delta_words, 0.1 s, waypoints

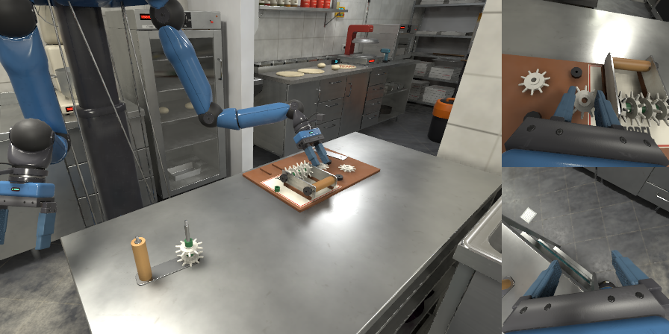R -479 412 471, -5 85 -53, -100 0 9, 94. L 252 449 938, 39 67 -63, -85 0 -53, 37. Base. Camera 509, 0 45 89, 100 -1 0

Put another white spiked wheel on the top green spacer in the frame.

R right 0 L left 8 up 47 near 8 tipaway 0 close 7 B500499500
